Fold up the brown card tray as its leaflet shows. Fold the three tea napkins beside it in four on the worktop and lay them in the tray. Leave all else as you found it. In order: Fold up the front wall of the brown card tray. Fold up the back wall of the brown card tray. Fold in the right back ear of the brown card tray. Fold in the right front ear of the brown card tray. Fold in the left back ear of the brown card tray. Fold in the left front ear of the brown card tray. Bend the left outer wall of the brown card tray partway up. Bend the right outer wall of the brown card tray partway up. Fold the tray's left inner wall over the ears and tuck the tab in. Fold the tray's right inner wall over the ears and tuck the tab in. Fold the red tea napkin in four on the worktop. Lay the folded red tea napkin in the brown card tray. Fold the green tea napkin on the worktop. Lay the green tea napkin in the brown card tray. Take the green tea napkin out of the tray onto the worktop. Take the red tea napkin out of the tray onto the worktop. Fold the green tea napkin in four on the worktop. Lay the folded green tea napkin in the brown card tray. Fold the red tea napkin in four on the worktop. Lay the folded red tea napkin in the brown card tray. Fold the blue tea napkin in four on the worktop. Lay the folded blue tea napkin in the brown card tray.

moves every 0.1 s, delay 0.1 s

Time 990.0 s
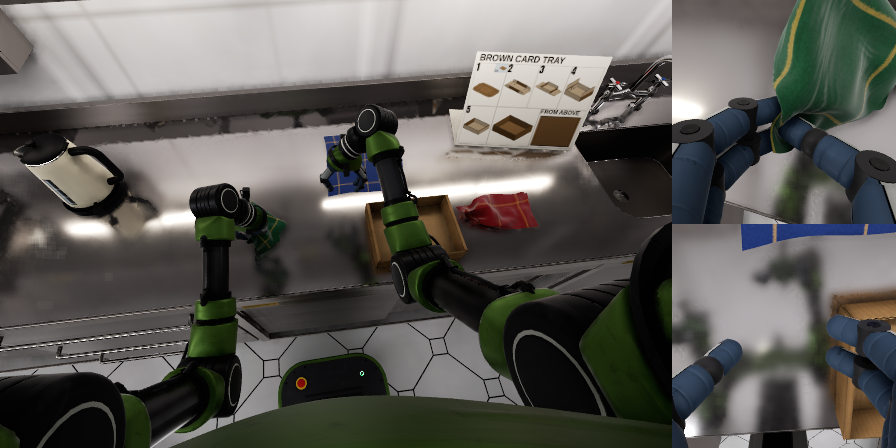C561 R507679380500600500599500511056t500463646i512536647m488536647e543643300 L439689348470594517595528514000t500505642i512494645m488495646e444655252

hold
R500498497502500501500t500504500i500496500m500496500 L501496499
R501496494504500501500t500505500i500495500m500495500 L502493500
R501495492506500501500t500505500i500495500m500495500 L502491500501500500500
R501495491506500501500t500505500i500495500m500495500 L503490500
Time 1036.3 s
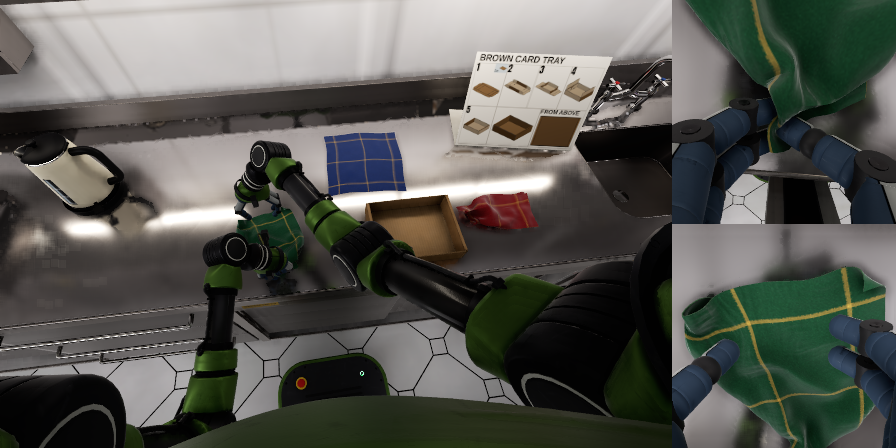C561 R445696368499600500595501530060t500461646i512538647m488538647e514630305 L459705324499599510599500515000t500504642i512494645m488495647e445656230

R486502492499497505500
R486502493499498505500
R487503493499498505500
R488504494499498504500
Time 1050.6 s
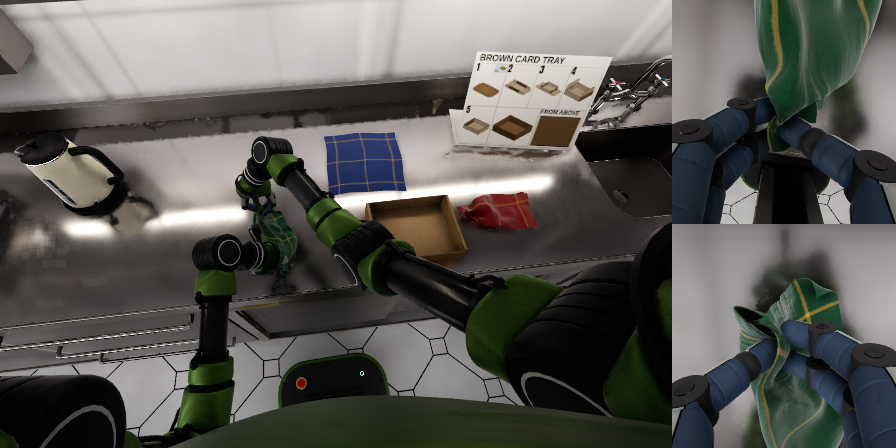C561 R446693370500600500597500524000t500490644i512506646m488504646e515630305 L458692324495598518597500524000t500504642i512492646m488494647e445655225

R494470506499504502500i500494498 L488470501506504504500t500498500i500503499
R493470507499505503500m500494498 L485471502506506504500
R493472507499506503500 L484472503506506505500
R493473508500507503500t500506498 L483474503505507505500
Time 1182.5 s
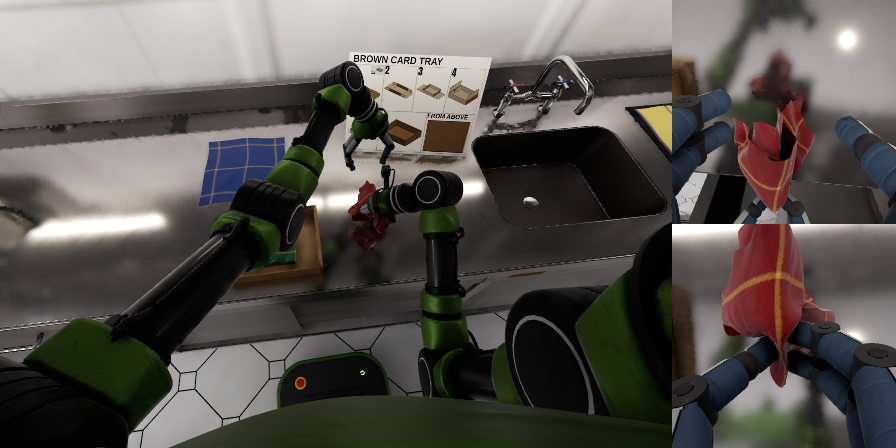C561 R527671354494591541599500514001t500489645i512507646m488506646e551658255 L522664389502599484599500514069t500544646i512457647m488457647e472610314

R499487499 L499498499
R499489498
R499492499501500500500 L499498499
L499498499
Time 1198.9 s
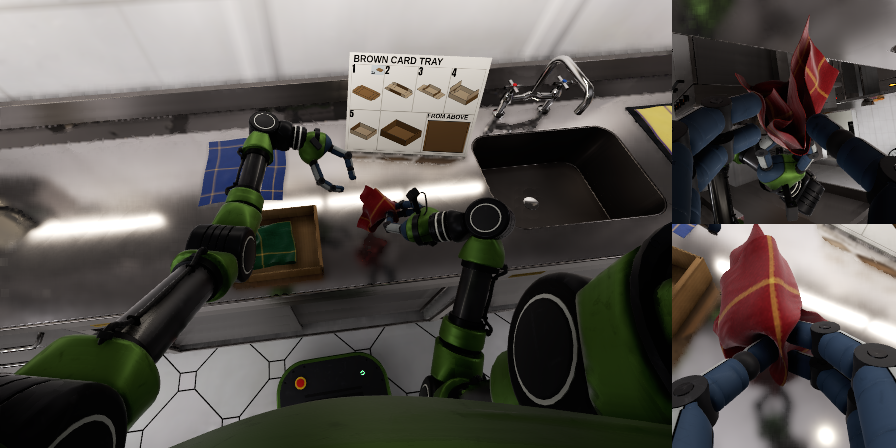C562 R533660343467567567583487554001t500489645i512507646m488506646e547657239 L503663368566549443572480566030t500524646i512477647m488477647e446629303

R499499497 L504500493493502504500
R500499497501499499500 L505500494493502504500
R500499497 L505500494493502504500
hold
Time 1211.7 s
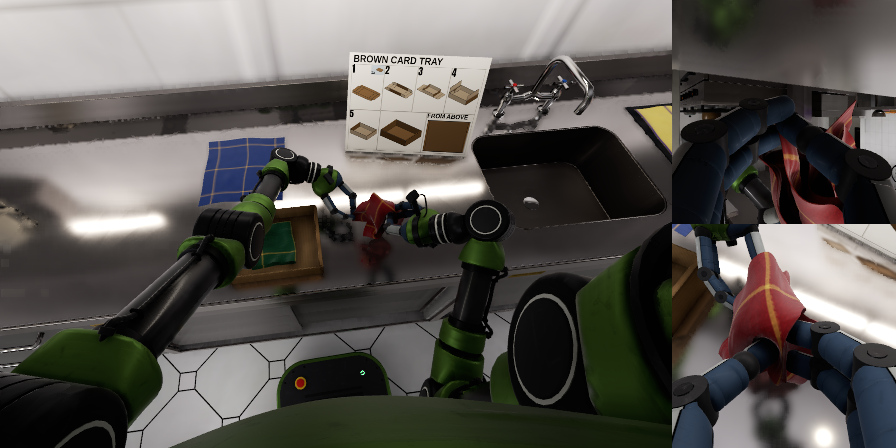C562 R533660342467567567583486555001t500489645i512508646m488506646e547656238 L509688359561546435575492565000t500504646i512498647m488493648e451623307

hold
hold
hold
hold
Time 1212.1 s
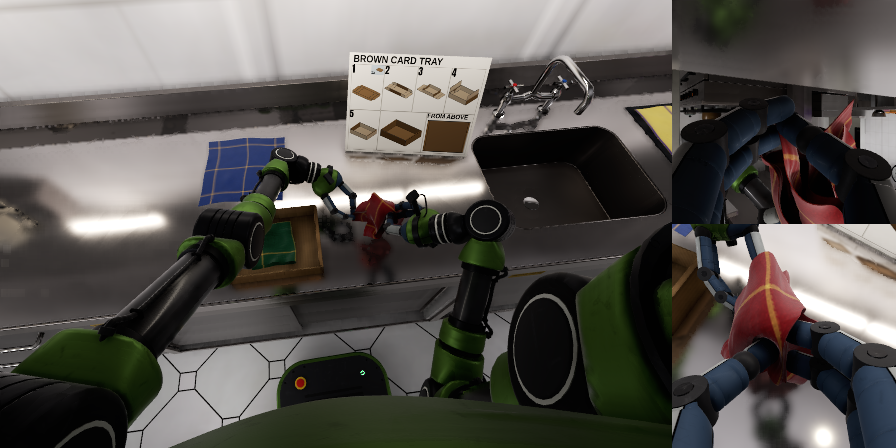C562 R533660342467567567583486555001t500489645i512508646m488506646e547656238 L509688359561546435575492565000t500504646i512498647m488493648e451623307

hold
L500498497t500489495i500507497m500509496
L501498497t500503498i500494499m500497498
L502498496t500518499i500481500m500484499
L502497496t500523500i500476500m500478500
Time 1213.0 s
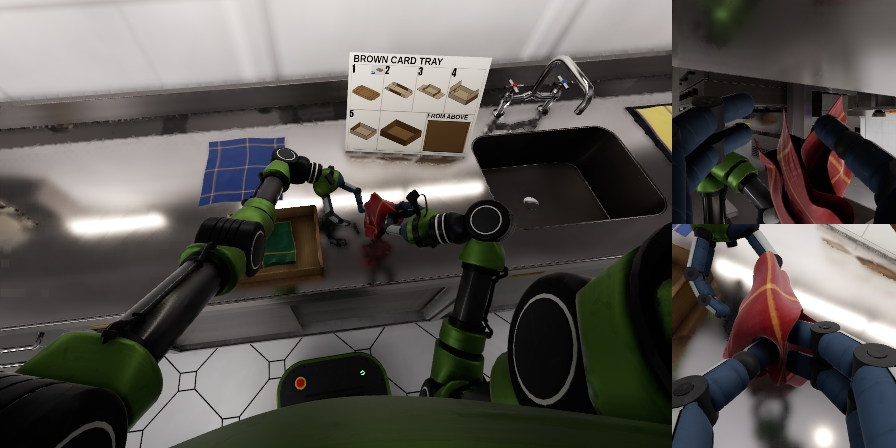C562 R533660342467567567583486554001t500489645i512508646m488506646e547656238 L510687358561546435575492565043t500530645i512471647m488470647e451626305

L499493499500499500500
L497492500500497499500
L493490502500496499500
L490488503501494498500
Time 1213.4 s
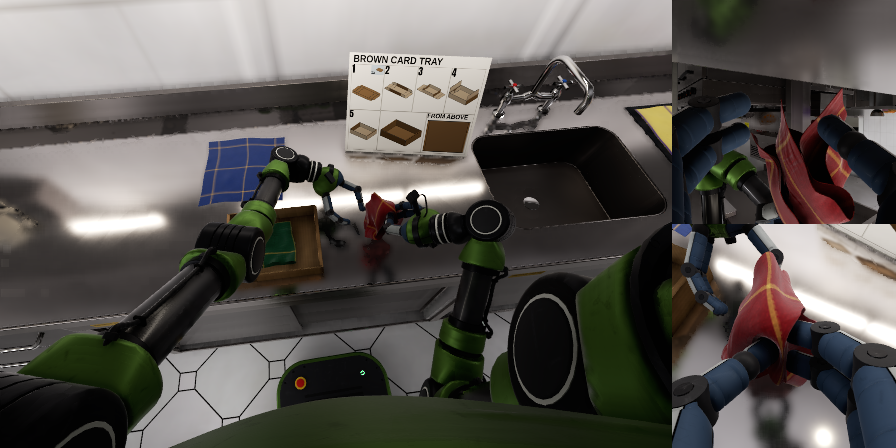C562 R533660342467567567583486554001t500489645i512508646m488506646e547656238 L509685358562546436574492566045t500532645i512470647m488469647e450628303

L488486504501494499500
L487485505501494499500
L488484506501495499500
L489483506500495498500
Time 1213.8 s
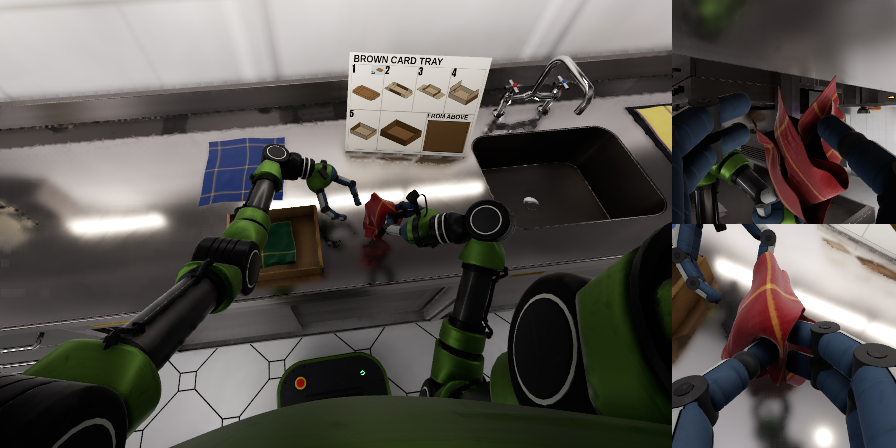C562 R533660342467567567583486555001t500489645i512508646m488506646e547656238 L506681360566546441570491571045t500532645i512470647m488469647e448633298

L490483505
L491481504500497498500
L492481504500498498500
L493481503500498498500
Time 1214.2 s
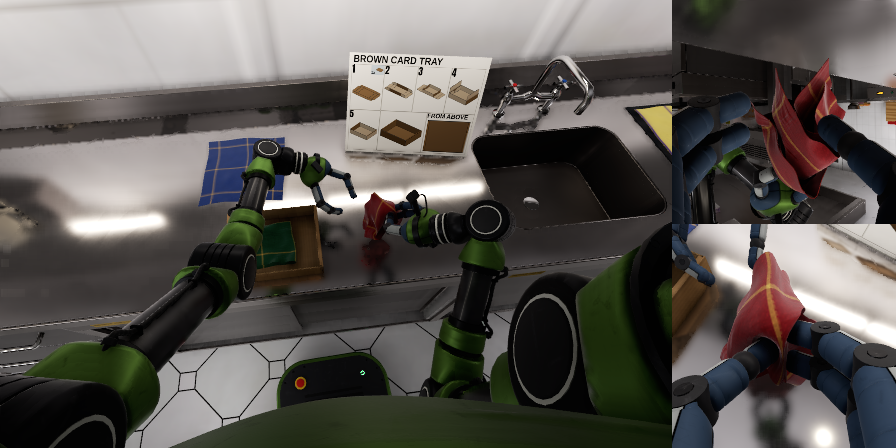C562 R533660342467567567583486554001t500489645i512508646m488506646e547656238 L503676362569545444567489574045t500532645i512470647m488469647e446635296

L494482502
L494482502500499498500
L495483502499499498500
L495484502
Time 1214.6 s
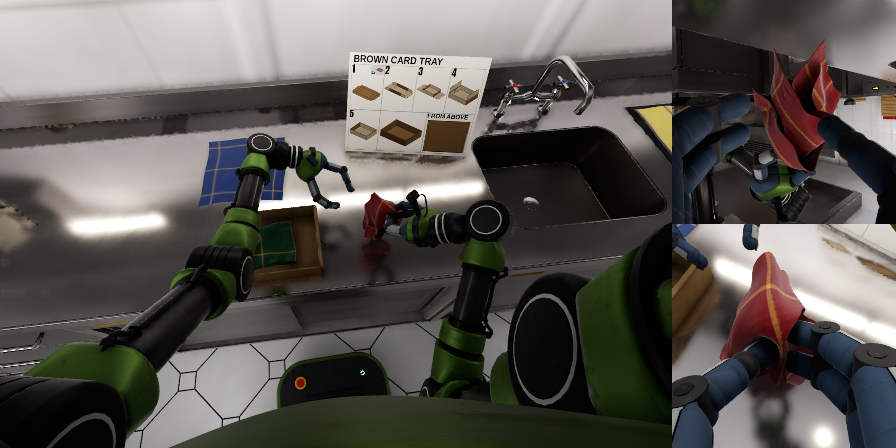C562 R533660342467567567583486554001t500489645i512508646m488506646e547656238 L501671363571543445565488575045t500532645i512470647m488469647e445635296

L497488501500499499500
hold
hold
hold
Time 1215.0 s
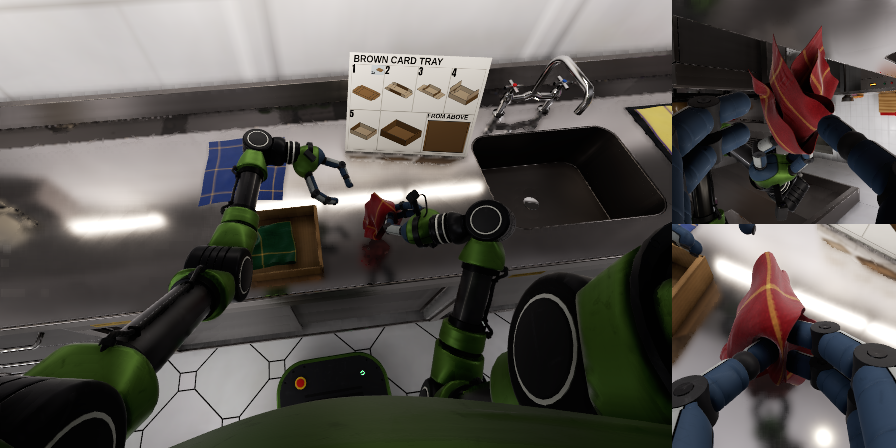C562 R533660342467567567583486554001t500489645i512508646m488506646e547656238 L500667364572542445565488575045t500532645i512470647m488469647e444636295

hold
L500500494t500495500i500505500m500505500
L501501489
L502503484500499499500t500495500i500505500m500505500
L503504481t500495500i500505500m500505500
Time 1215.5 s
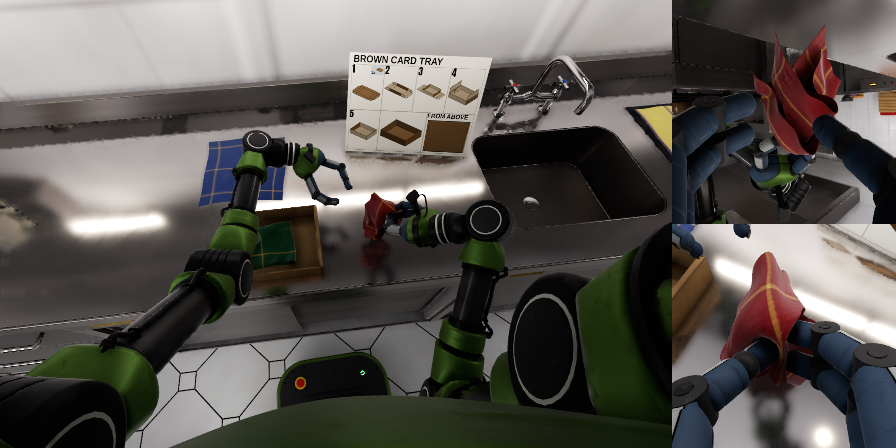C562 R533660342467567567583486554001t500489645i512508646m488506646e547656238 L501668362572542445564487575037t500528645i512474647m488473647e444637294

L503505478t500498500i500502500m500502500
L503505477501500498500t500495499i500504499m500504499
L503506476t500498500i500502500m500502500
L504507476501500498500t500495499i500504499m500504499
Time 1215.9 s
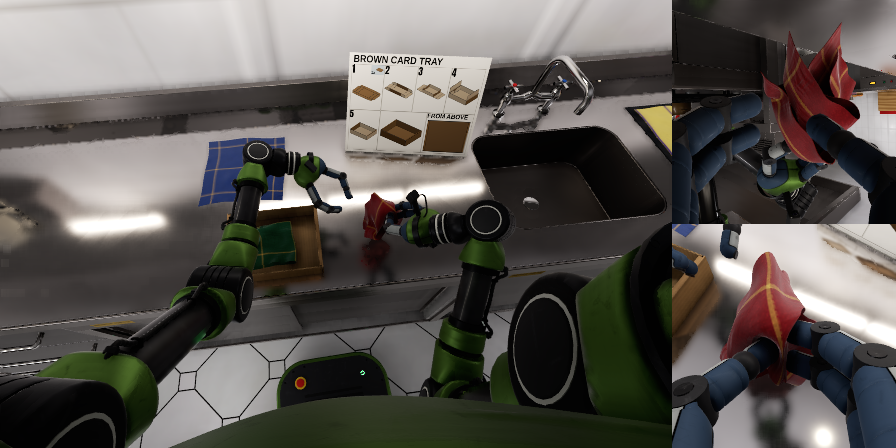C562 R533660342467567567583486554001t500489645i512508646m488506646e547656238 L501669357573542446564487576030t500524645i512477646m488477646e444641288

L504507476t500499500i500501500m500501500
L505507477501500498500t500501500i500499500m500499500
L508507480t500502501
L512507482500500499500t500502501
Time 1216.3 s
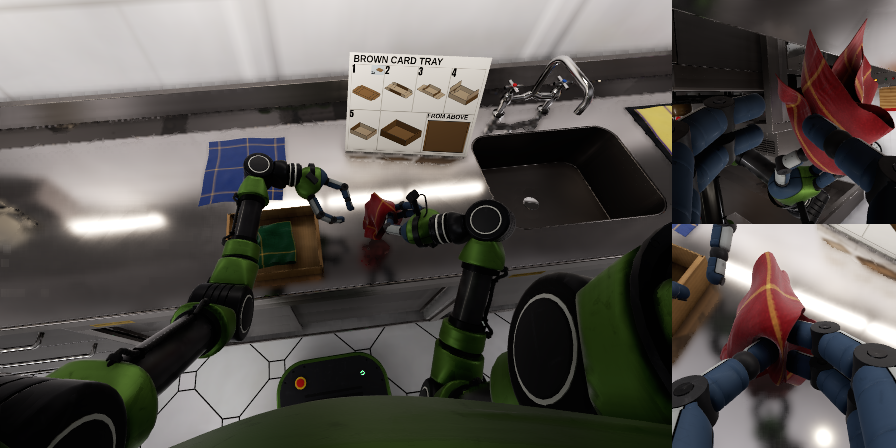C562 R533660342467567567583486554001t500489645i512508646m488506646e547656238 L503672349574541447563485576026t500522645i512479646m488479646e444646280

L515506486
L517505489
L517504491
L516504493
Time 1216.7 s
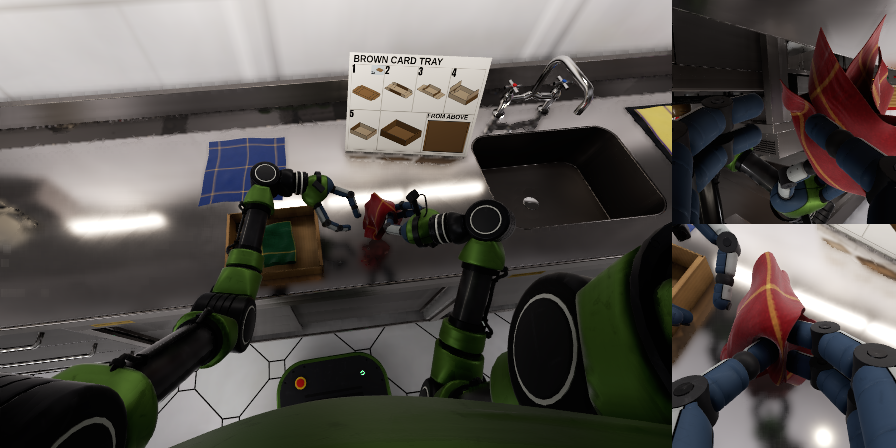C562 R533660342467567567583486554001t500489645i512508646m488506646e547656238 L508674346574540447563484576028t500523646i512478646m488478646e445648276

L511503495
hold
hold
hold
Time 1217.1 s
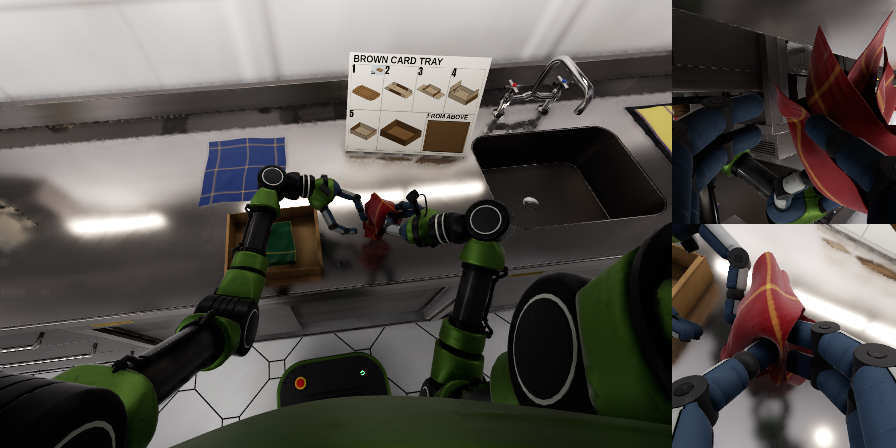C562 R533660342467567567583486554001t500489645i512508646m488506646e547656238 L511675344574540447563484576028t500523646i512478646m488478646e446648275

hold
L502500497
L504501496
L507503494
L509504493
L511505492
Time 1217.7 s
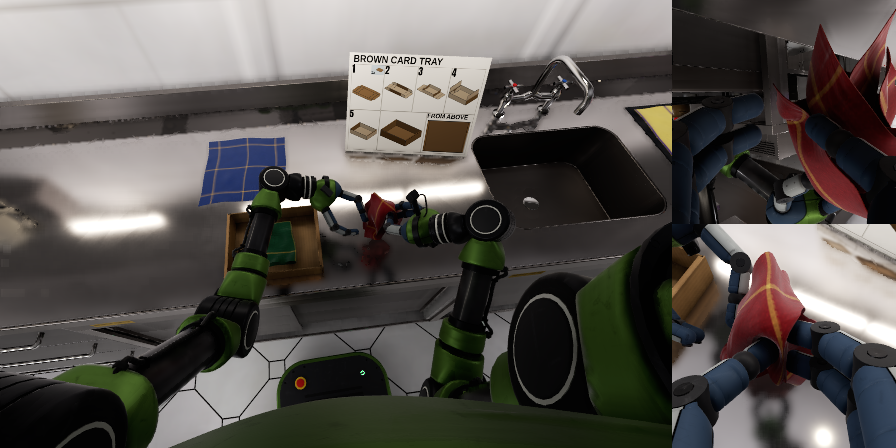C562 R533660342467567567583486554001t500489645i512508646m488506646e547656238 L512675343574540447563484576028t500523646i512478646m488478646e447649274

L512505491
L512505491
L511505492
L509505493
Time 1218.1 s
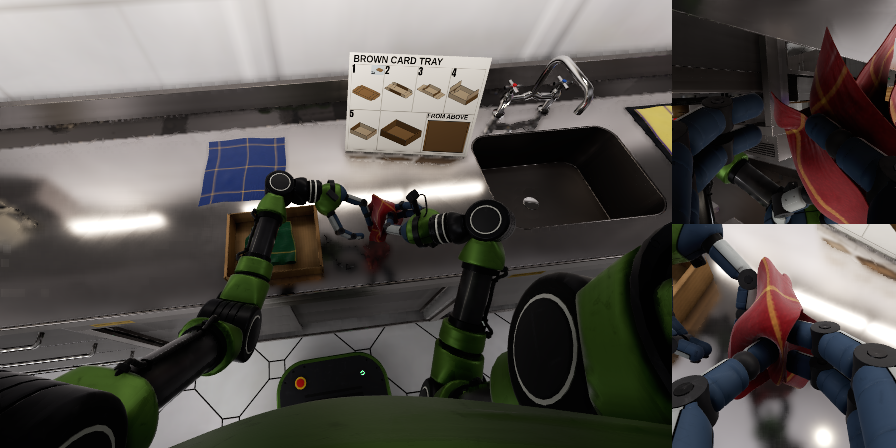C562 R533660342467567567583486554001t500489645i512508646m488506646e547656238 L516677341574540446563484576028t500523646i512478646m488478646e448649273

L508504494
L505502495
hold
hold
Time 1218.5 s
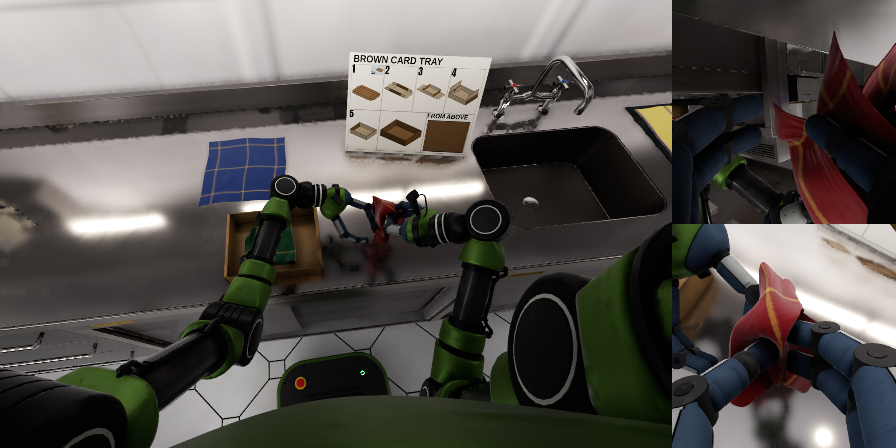C562 R533660342467567567583486554001t500489645i512508646m488506646e547656238 L519678339574540446563484576028t500523646i512478646m488478646e448650272

hold
Lt500497500i500501501m500501501
Lt500495500i500504501m500504501
Lt500495500
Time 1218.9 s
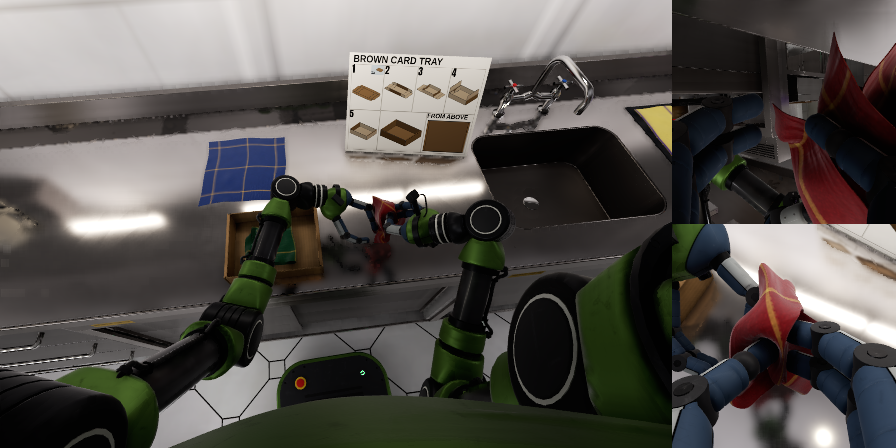C562 R533660342467567567583486554001t500489645i512508646m488506646e547656238 L519678339574540447563484576027t500523646i512478646m488478646e448650271

Lt500495500i500506500m500506500
Lt500495500i500506500m500506500
Lt500495500i500506500m500506500
Lt500495500i500506500m500506500
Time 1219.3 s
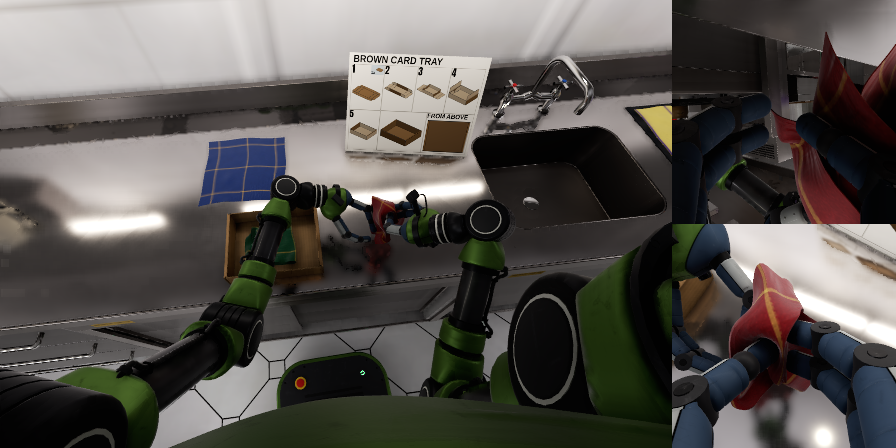C562 R533660342467567567583486554001t500489645i512508646m488506646e547656238 L519678339574540447563484576015t500516646i512484647m488484647e448650271

Lt500495500i500506500m500506500
Lt500495500i500506500m500506500
Lt500495500i500506500m500506500
Lt500494499i500507499m500507499
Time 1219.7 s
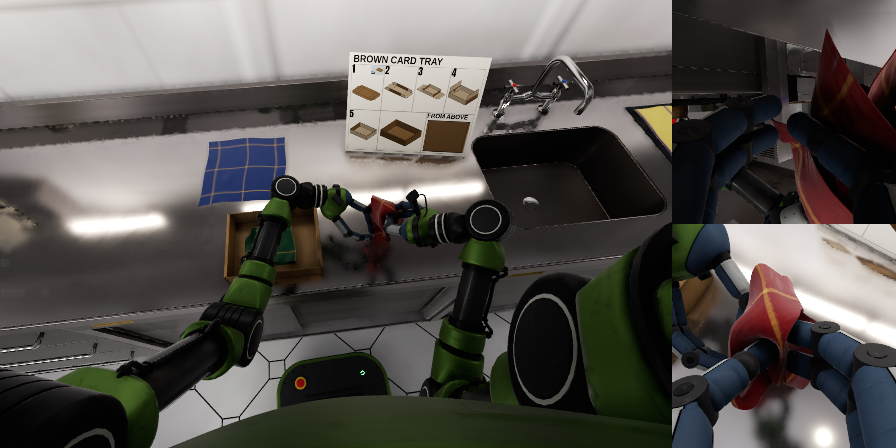C562 R533660342467567567583486554001t500489645i512508646m488506646e547656238 L519678339574540447563484576002t500510646i512491647m488491647e448650271

Lt500494500i500507499m500507499
Lt500495500
Lt500498499i500502499m500502499
Lt500493496i500506497m500506497
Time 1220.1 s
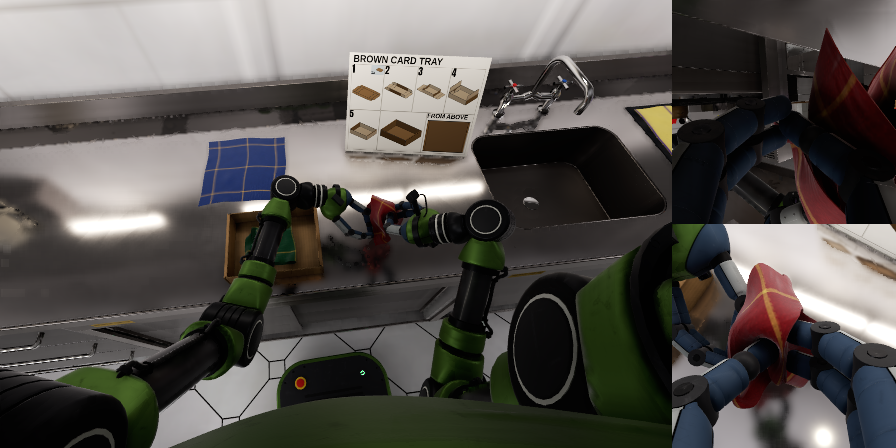C562 R533660342467567567583486554001t500489645i512508646m488506646e547656238 L519678339574540447563484576000t500504645i512497647m488497647e448650271

Lt500489495i500510496m500510496
Lt500488494i500511495m500511495
Li500510496m500510496
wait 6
L499500500t500491495i500508496m500508496
L498501500t500500498i500499498m500499498
L497501501t500512500i500488500m500488500
L496502501t500516501i500484500m500484500
L496502502t500514501i500485501m500485501
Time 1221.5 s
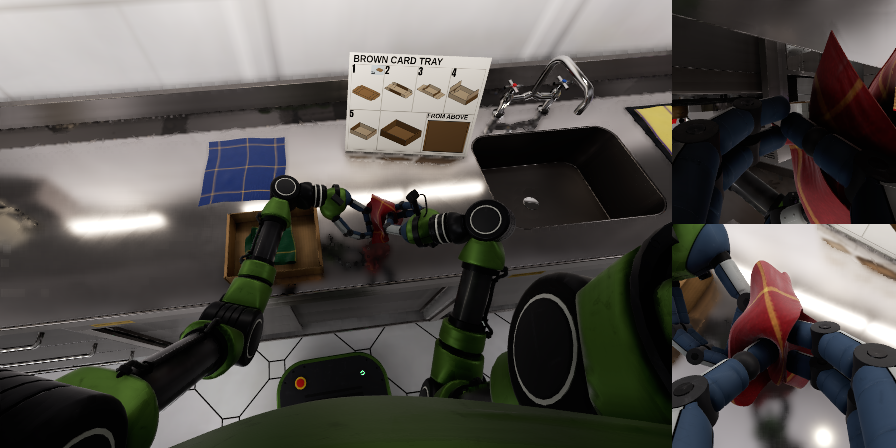C562 R533660342467567567583486554001t500489645i512508646m488506646e547656238 L518679340574540447563484576000t500510645i512492646m488492646e448650272

L495502502
L495502502t500503500
L495503502
L495503502
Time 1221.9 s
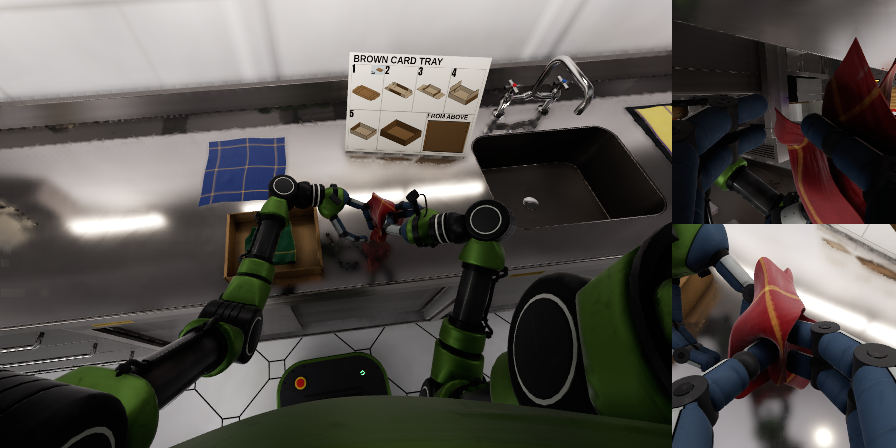C562 R533660342467567567583486554001t500489645i512508646m488506646e547656238 L517680341574540447563484576023t500520645i512481647m488481647e448649273

L496503502
L496502502
hold
hold
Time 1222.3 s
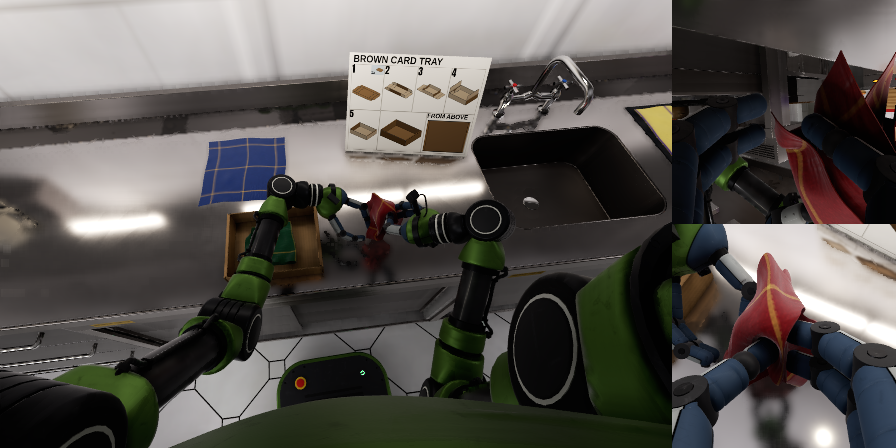C562 R533660342467567567583486554001t500489645i512508646m488506646e547656238 L516681342574540447563484576023t500521645i512480647m488480647e448649274

L498500500
hold
hold
hold
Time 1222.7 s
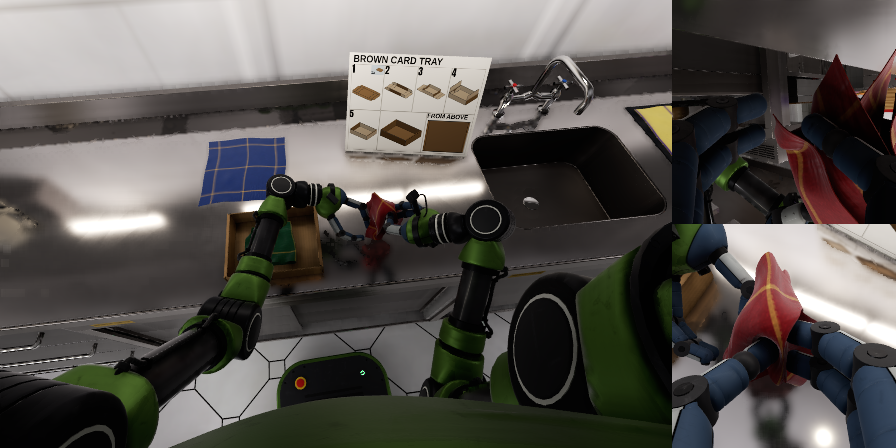C562 R533660342467567567583486554001t500489645i512508646m488506646e547656238 L515681342574540447563484576023t500521645i512480647m488480647e448649274

L500499499
hold
hold
hold
hold
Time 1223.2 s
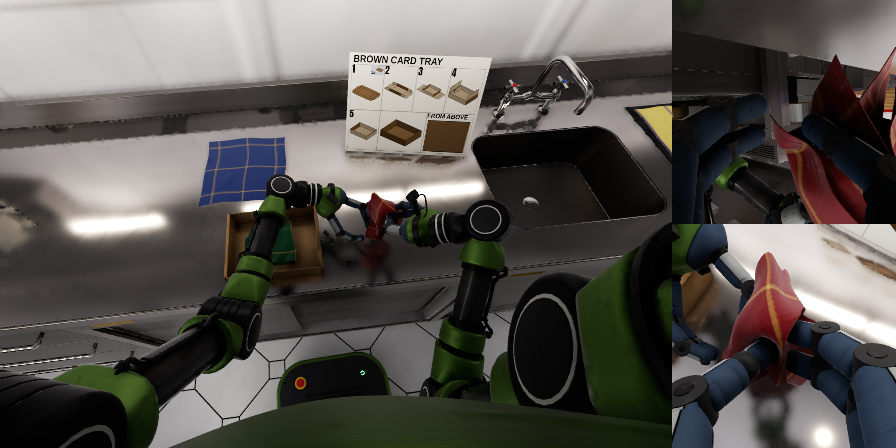C562 R533660342467567567583486554001t500489645i512508646m488506646e547656238 L515681342574540447563484576023t500521645i512480647m488480647e448649274

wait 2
L501500498
L502501496
L504502495
L505502494
L506502493
L507501492
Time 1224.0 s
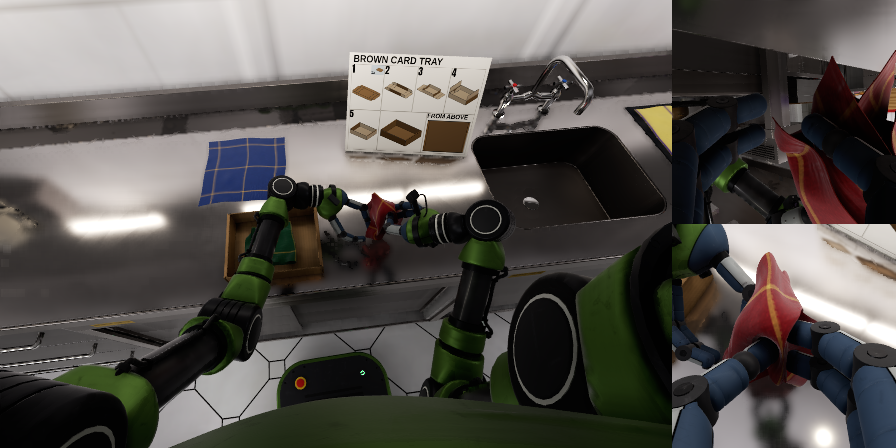C562 R533660342467567567583486554001t500489645i512508646m488506646e547656238 L516681341574540447563484576023t500521645i512480647m488480647e448649273

L507500492
L507499493
L506497494
L505497494
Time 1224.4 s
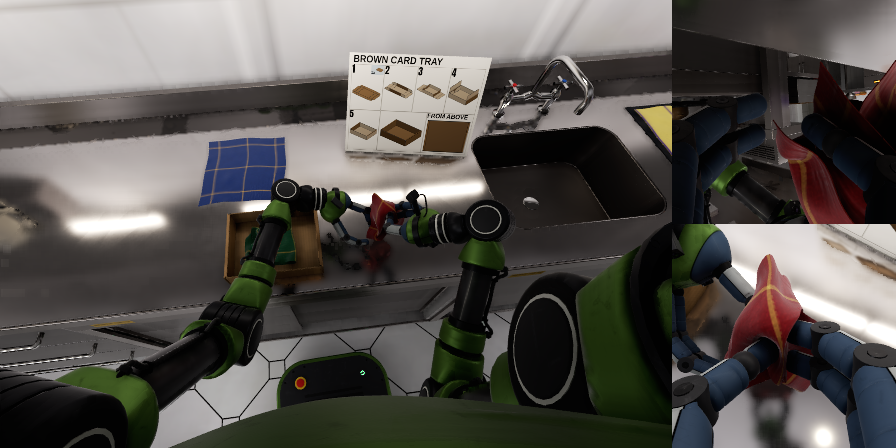C562 R533660342467567567583486554001t500489645i512508646m488506646e547656238 L519682339574540447563484576023t500521645i512480647m488480647e448650272

hold
hold
hold
hold
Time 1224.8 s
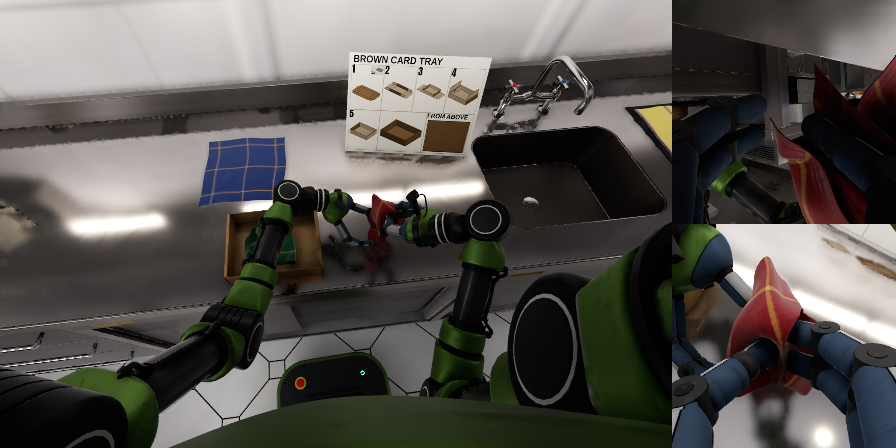C562 R533660342467567567583486554001t500489645i512508646m488506646e547656238 L520681338574540447563484576023t500521645i512480647m488480647e449650271

L500497498t500498500i500503500m500503500
L501496496t500495500i500506500m500506500
L502494495
L502494495t500495500i500506500m500506500
Lt500495500i500506500m500506500
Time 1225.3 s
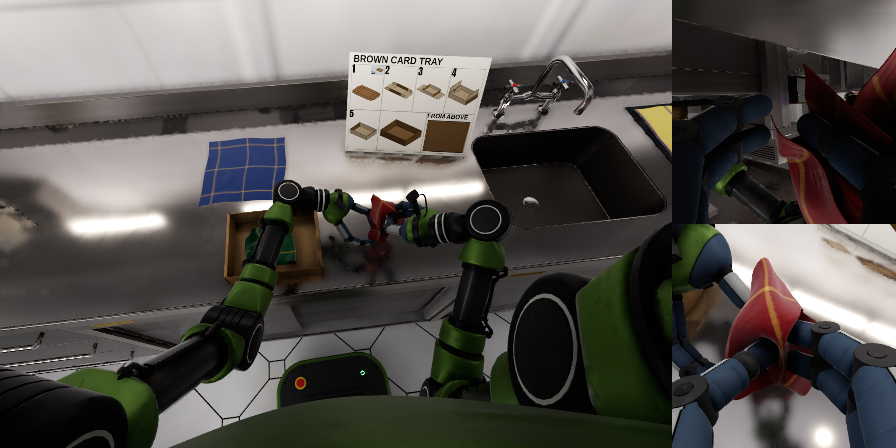C562 R533660342467567567583486554001t500489645i512508646m488506646e547656238 L520680337574540447563484576015t500517645i512485647m488485647e449650270

Lt500495500i500506500m500506500
Lt500495500i500506499m500506499
Lt500495500i500506499m500506499
Lt500495500i500506500m500506500
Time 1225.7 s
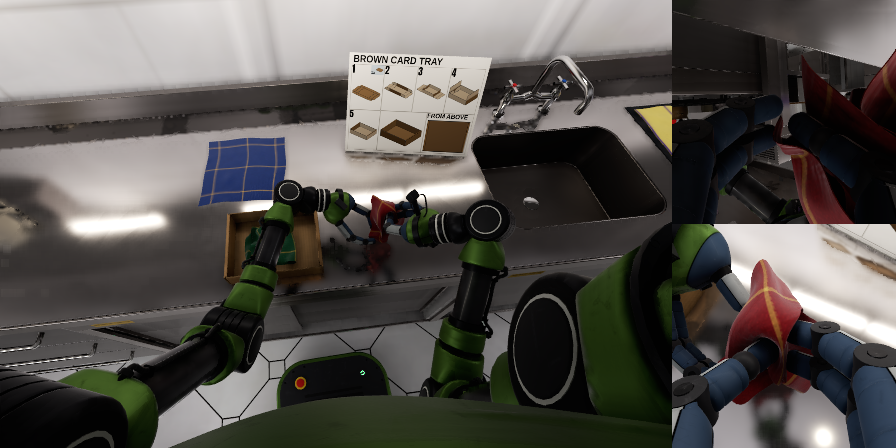C562 R533660342467567567583486554001t500489645i512508646m488506646e547656238 L521680337574540447563484576002t500511645i512491647m488491647e449651269

Lt500495500i500505500m500505500
Lt500495500i500505500m500505500
Lt500494500
Lt500495498i500504498m500505498
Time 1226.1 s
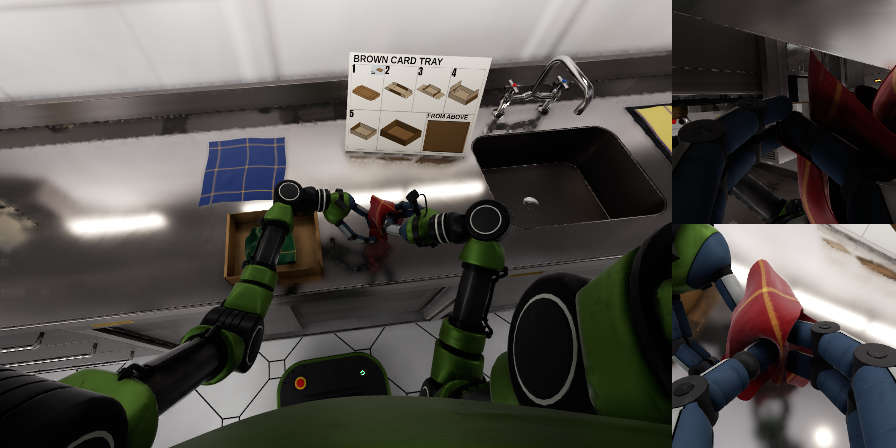C562 R533660342467567567583486554001t500489645i512508646m488506646e547656238 L521680337574540447563484576000t500507647i512497647m488495648e449651269

Lt500490495i500508497m500509496
Lt500486493i500511495m500513494
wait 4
L499499501
L498500503
L497500505
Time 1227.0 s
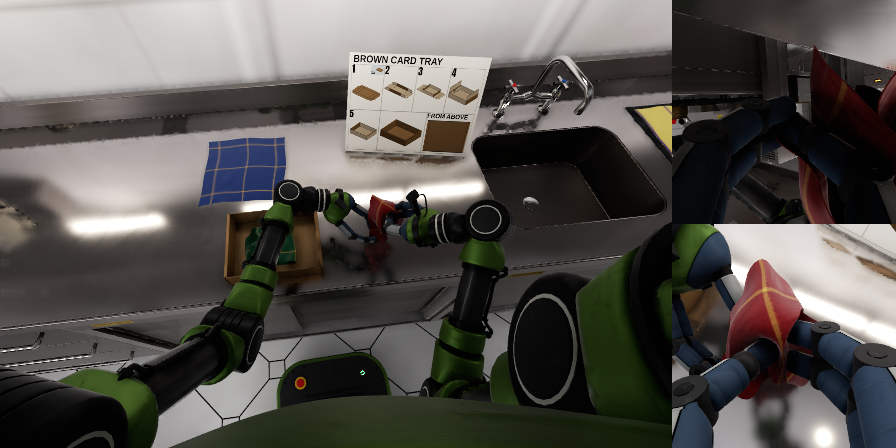C562 R533660342467567567583486554001t500489645i512508646m488506646e547656238 L521680337574540447563484576000t500505646i512499647m488496648e449651269

L497500506
L497501506
L496501506
L496501506
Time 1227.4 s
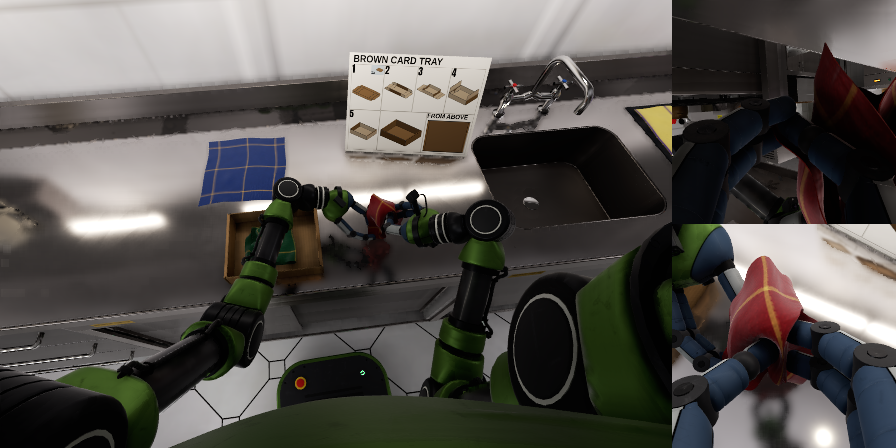C562 R533660342467567567583486554001t500489645i512508646m488506646e547656238 L520680339574540446563484576000t500505646i512499647m488496648e449650271

L496500506
L496501506
L496501506
L496501506
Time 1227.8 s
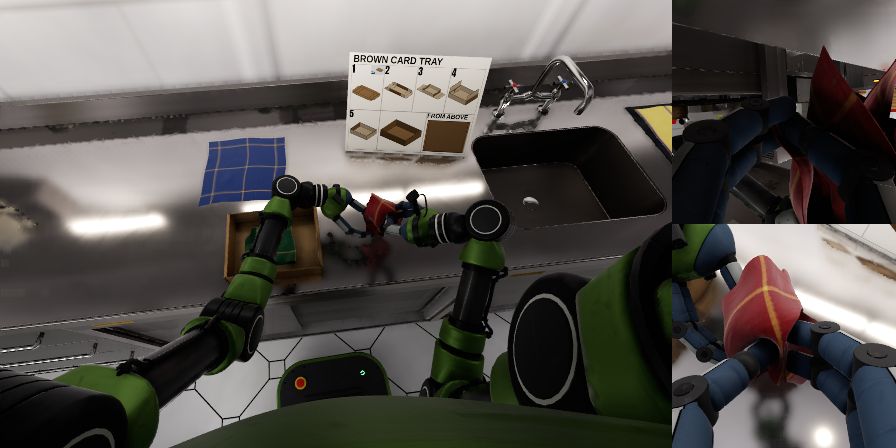C562 R533660342467567567583486554001t500489645i512508646m488506646e547656238 L519680341574540447563484576000t500505646i512499647m488496648e449649273

L497501506
L497501506
L496502506
L496502506
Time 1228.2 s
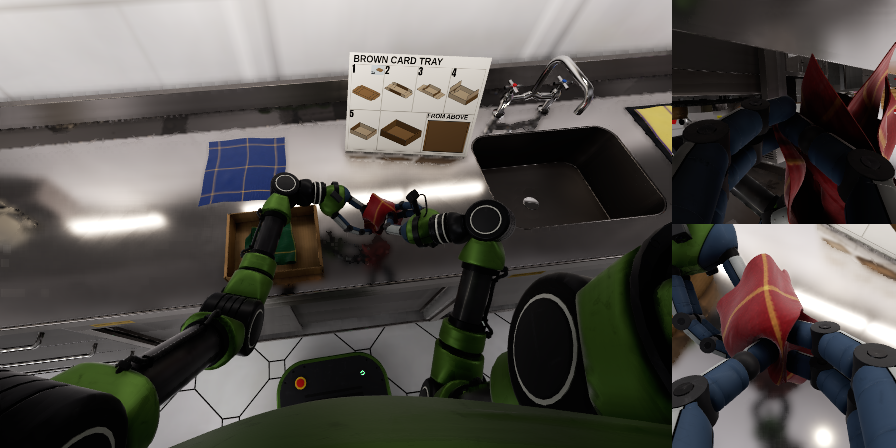C562 R533660342467567567583486554001t500489645i512508646m488506646e547656238 L518681343574540447563484576000t500505646i512499647m488496648e449648276

L496502506
L496501506
L496502505
L496502505
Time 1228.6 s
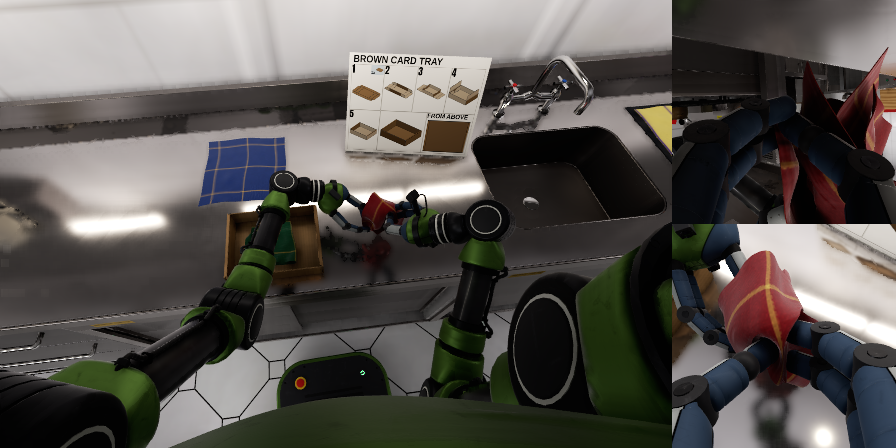C562 R533660342467567567583486554001t500489645i512508646m488506646e547656238 L517682346574540447563484576000t500505646i512499647m488496648e449647278

L496502505
L495502505
L495502506
L495502505
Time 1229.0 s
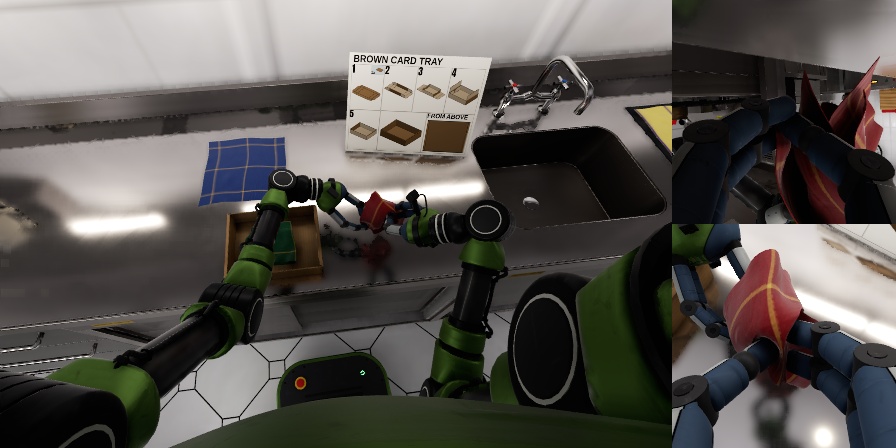C562 R533660342467567567583486554001t500489645i512508646m488506646e547656238 L515683348574540447563484576000t500505646i512499647m488496648e448646280

L496502505
L496502505500501501500
L496502505
L496502505500502502500
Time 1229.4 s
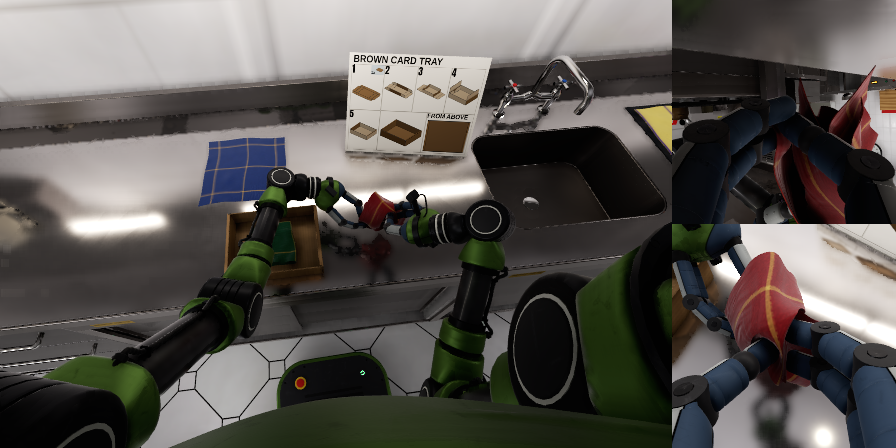C562 R533660342467567567583486554001t500489645i512508646m488506646e547656238 L514683349574541446564485576000t500505646i512499647m488496648e448644282

L495503505
L495503505500502502500
L495503505500502501500
L495503504500502501500
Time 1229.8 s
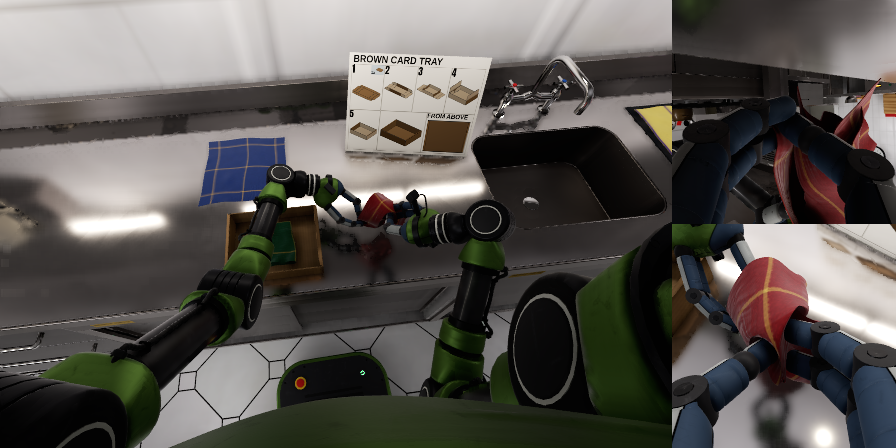C562 R533660342467567567583486554001t500489645i512508646m488506646e547656238 L513684351572542445565486575000t500505646i512499647m488496648e448642286

L495503504500502501500
L495503504500502502500
L496503504500502502500
L496504504500502502500
